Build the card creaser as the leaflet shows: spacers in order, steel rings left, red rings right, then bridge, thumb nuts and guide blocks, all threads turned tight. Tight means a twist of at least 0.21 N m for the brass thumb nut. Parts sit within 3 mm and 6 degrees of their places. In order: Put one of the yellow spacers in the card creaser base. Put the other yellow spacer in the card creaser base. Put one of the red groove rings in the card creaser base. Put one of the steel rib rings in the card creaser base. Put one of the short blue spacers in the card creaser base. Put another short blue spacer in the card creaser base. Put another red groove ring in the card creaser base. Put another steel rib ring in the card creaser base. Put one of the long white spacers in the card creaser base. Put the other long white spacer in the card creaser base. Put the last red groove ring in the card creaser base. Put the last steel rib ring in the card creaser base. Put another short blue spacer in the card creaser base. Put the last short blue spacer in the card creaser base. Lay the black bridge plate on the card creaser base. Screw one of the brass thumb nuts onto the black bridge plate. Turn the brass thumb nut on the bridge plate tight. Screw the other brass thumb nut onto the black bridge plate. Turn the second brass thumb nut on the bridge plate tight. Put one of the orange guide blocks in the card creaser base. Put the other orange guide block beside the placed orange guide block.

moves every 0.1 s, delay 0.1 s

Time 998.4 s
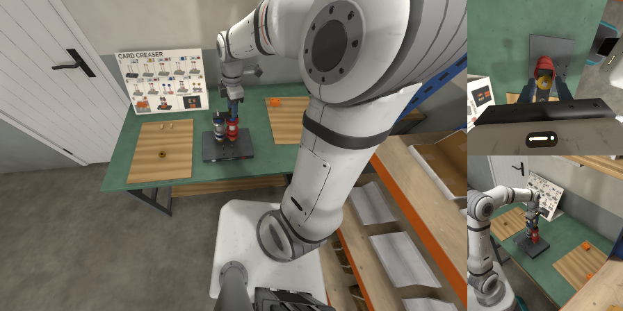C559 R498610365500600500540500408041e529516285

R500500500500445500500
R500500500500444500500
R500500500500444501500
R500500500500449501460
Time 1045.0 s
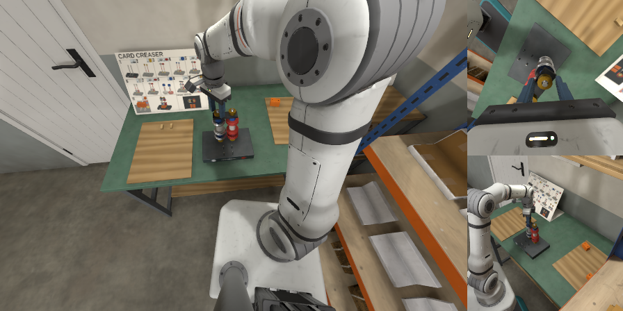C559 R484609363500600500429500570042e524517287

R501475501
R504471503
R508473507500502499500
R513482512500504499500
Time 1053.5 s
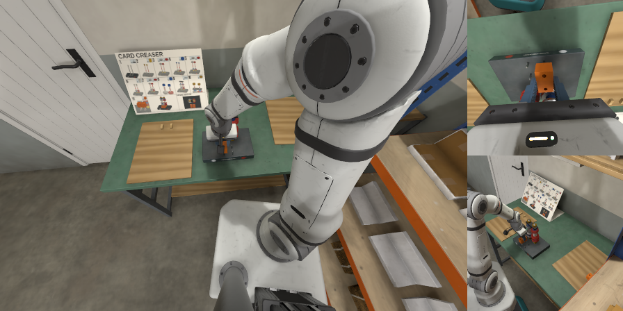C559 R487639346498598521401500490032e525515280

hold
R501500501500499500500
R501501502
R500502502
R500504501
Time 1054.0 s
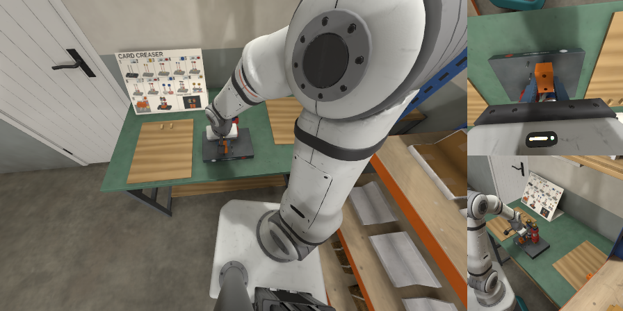C559 R488640347497598521401500489032e525515281

R500505500
R500505500
R500505500
R500504500
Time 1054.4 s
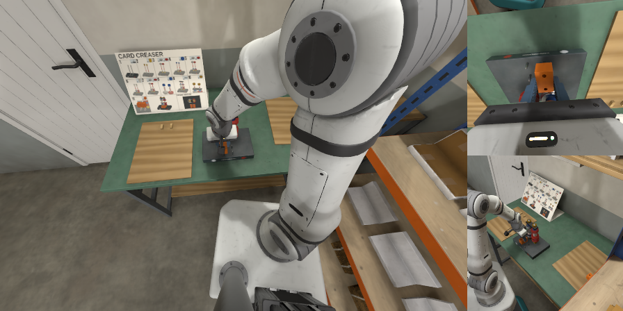C559 R488642347497598521401500489032e524516282

R500502500
hold
hold
R500502500
R500505500
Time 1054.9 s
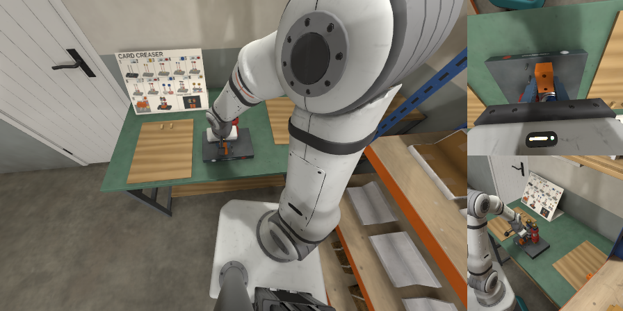C559 R488643347497598521401500489032e523516283

R500508500
R500509499
R500508499
R500505500
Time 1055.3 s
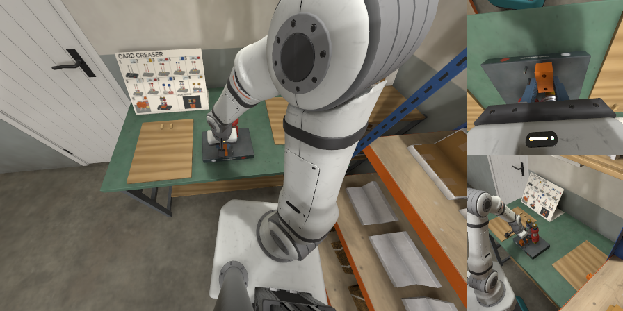C559 R488647347497598521401500489032e521517286

hold
R500501500
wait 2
R500501500500500500510
hold
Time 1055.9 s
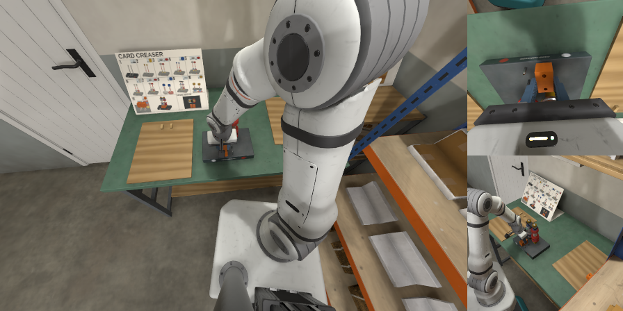C559 R488647347498598521401500489032e521517286

hold
hold
hold
hold
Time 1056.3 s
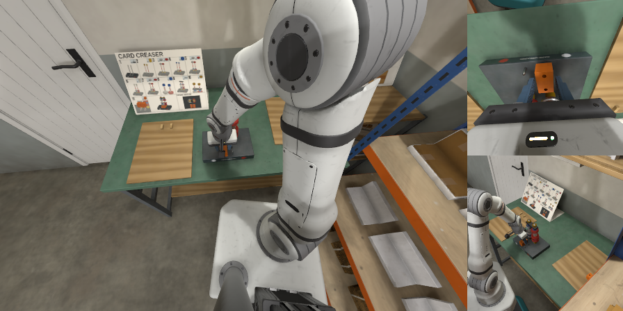C559 R488647347498598521401500489042e521517287

R500497500
R500492500
R502487499
R505482499
R514480498499502500500
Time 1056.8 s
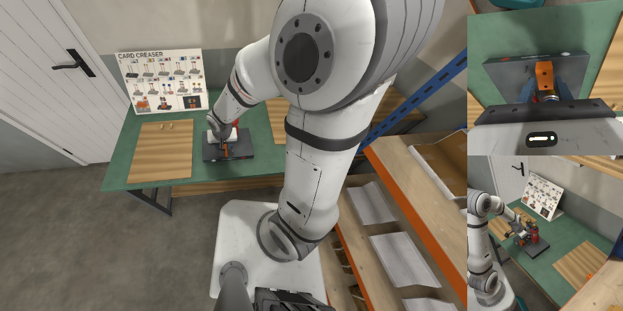C559 R488644346497598521401500489042e523516284

R526484496498505500500
R533488494497509500527
R533491493495514499500
R530494495494517499500
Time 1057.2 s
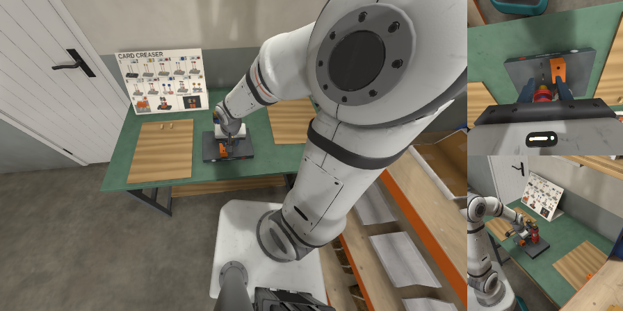C559 R499637344499598518400499499044e531513276

R526496496494518500500
R523496497494518501500
R522497498494517501500
R521498499495517501500
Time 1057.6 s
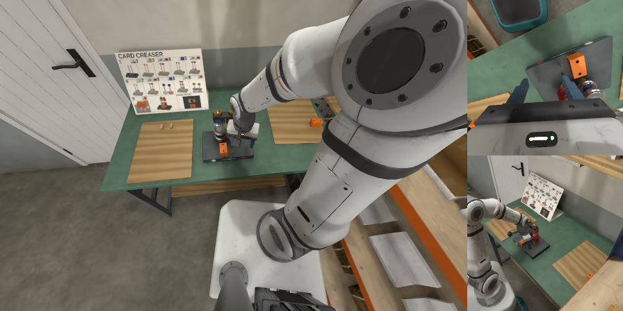C559 R509635343502600509403499523069e533513275

R521498500495518501500
R521498501495518502500
R521499503495518503500
R521500504495518503500
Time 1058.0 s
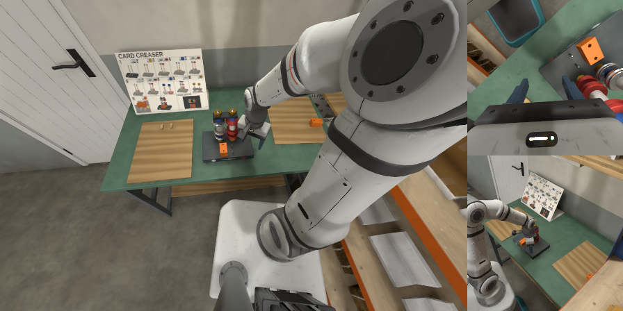C559 R519634343500600501412500548069e535513276

R520500504495517503500
R520500505495517503500
R520500506496518504500
R519501507496518504500
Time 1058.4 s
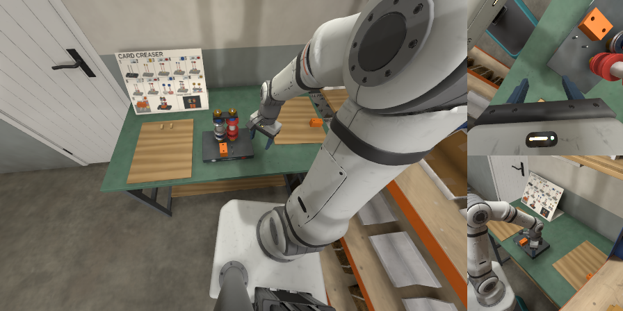C559 R528634345494600494428500570069e538514279

R519501508496517504500
R519501509497517504500
R519501509498518504500
R518502509498518505500
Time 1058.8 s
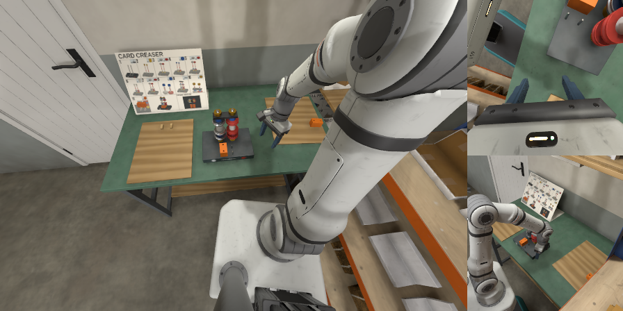C559 R536634348485598491449500586069e541515284

R518503510498518505500
R518502511498518505500
R517502511498517505500
R517502511499517506500
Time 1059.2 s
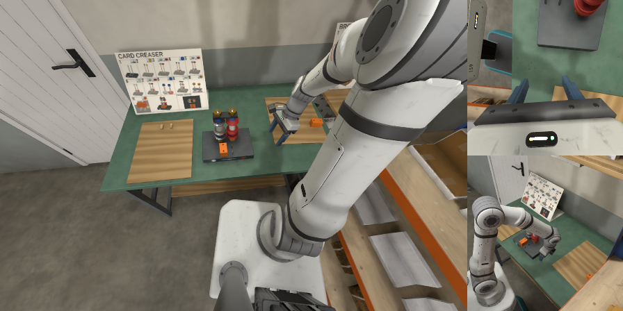C559 R544635352475597494475500597069e545516289

R518502512500518506500
R518503511500518505500
R517503511500517505500
R517502512501517505500
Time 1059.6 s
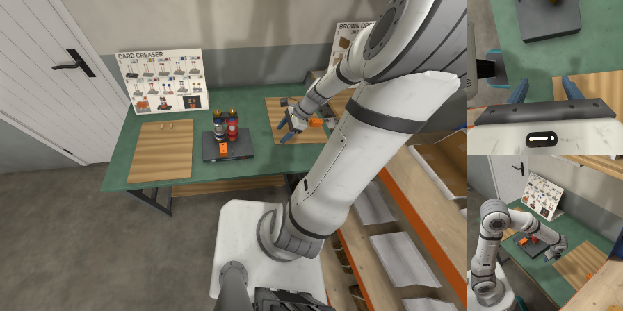C559 R552636357466594500502500600069e551518293

R518502512501518506500
R518502511501518506500
R518503511502518505500
R518502512503518505500
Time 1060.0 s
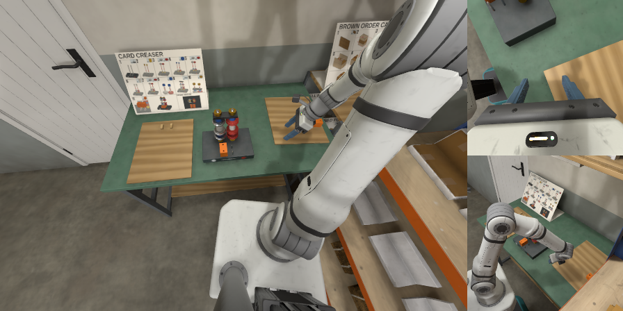C559 R560637363459590511528501596069e556520295

R518502511503517505500
R518502512503517505500
R518502512503518504500
R518502512503518504500
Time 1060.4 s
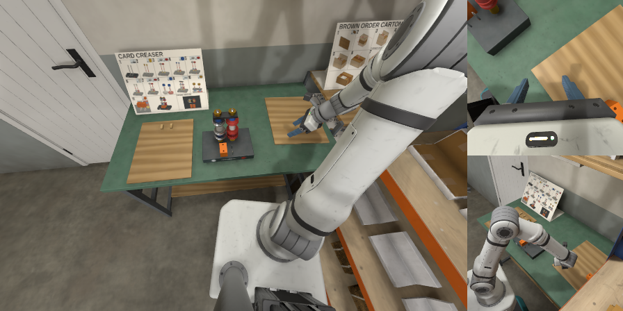C559 R568638368457586526553500585069e561521296

R518502511504518504500
R518503512504518504500
R518502512505518504500
R519502512505518503500
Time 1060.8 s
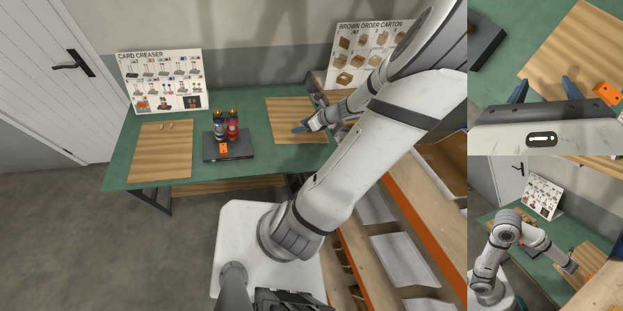C559 R576639373461582542574500568069e564522297

R519502511505517503500
R518502511505517503500
R519502512505518502500
R519502512505518502500
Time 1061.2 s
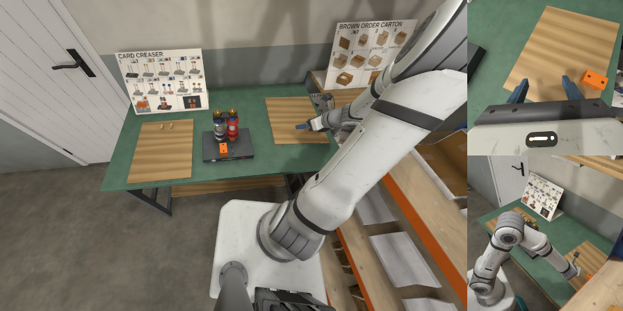C559 R585641379472576559590501543069e568524298

R519502511506518501500
R520503512506518501500
R522503513506518501500
R526505515506517500500
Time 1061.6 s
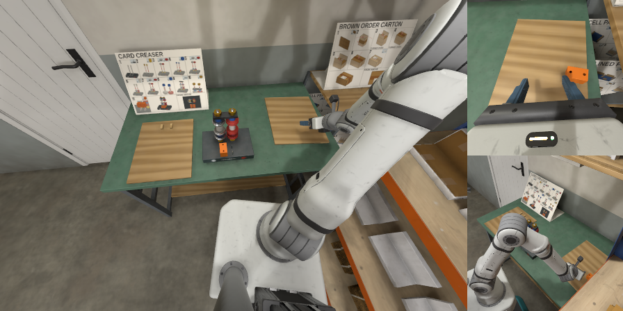C559 R594642384488570571599500517069e570526300

R530506516505516500500
R530507516504512500500
R527507514503507500500
R521507510
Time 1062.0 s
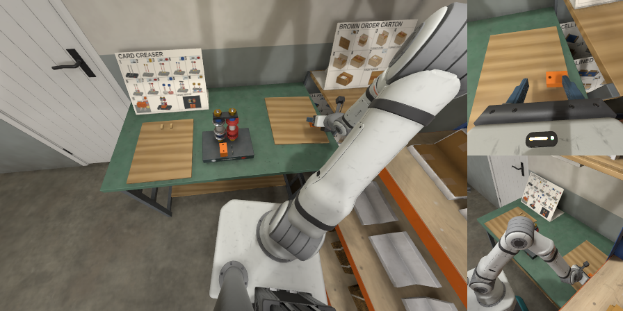C559 R606645391502565576600501497069e575530306

R514505506
R507503503
hold
hold
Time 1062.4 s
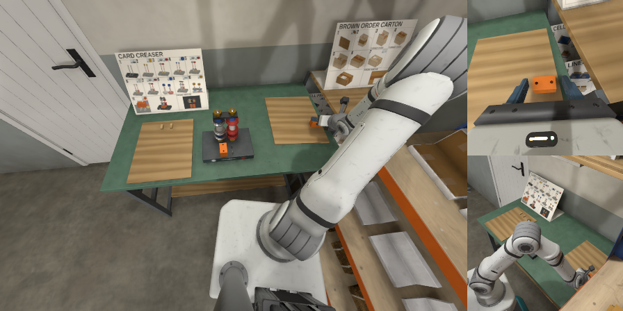C559 R611647393503564577600501495069e577532307

R500499500
hold
R499502501
R497507501
R497512501500501499500
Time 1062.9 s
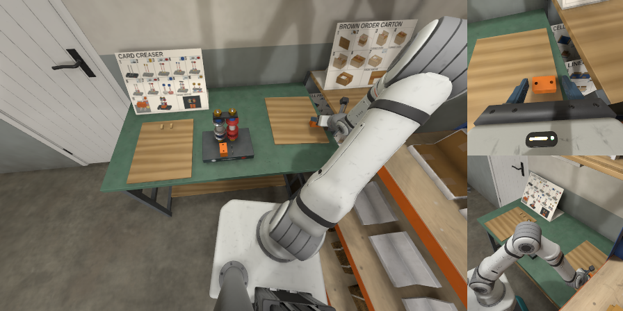C559 R611648393503564577600500495069e578533308

R498516501
R499516500
R500511500
R500506499500500501460
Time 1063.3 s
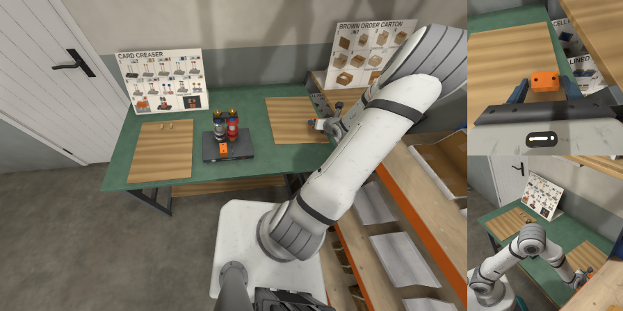C559 R610654394505564576600500494069e579537312

R500502500500500500460
R500501500500500500460
R500500500500500500460
R500500500500500500460
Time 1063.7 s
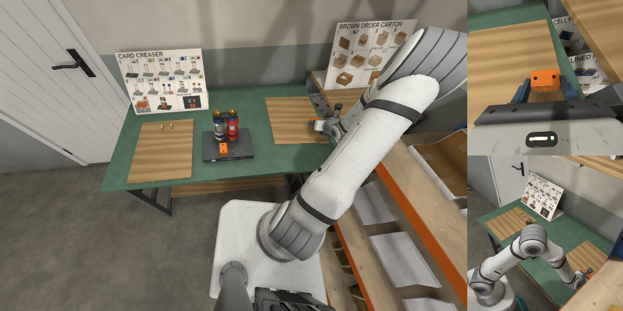C559 R610655394504564576600500494054e580537312

R500500500500500500490
R500500500500500500490
R500500500500500500490
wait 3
R500495500
R500488499
R497479498500499500500
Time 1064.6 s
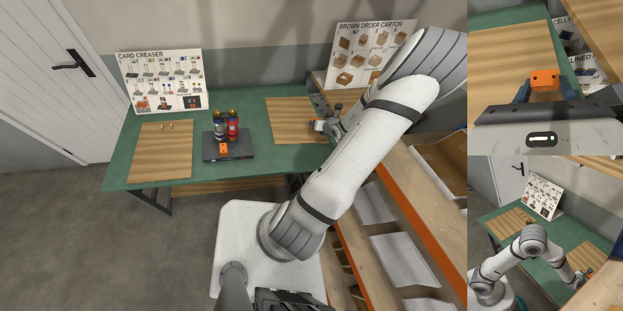C559 R610655393504564576600500494053e580537312

R492472496500498500500
R484472492500495500500
R476476488500491500500
R470483486500487500500
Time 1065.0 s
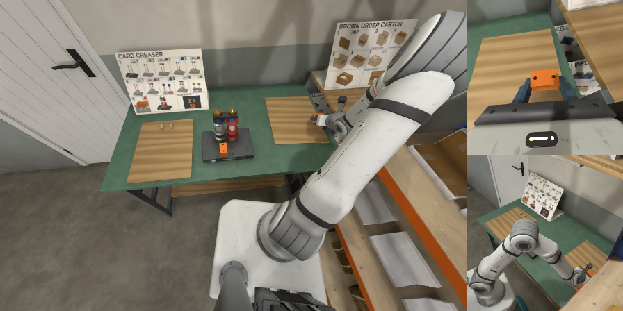C559 R605643391500564577600500500053e573528303

R466490484500484500500
R465494483500482501500
R465495482500482501500
R465496482500481501500
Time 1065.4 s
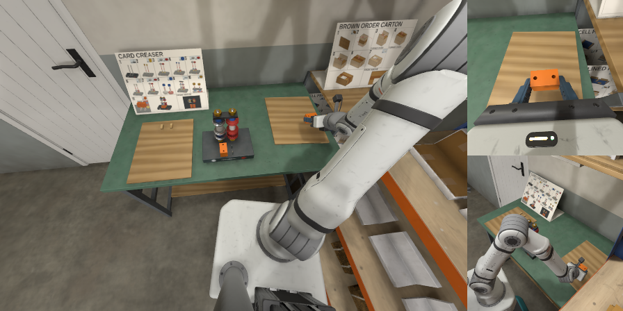C559 R593639385485564575598500520053e570525299

R464497482500481500500
R465498482500481500500
R465498482500481501500
R465498482500481501500
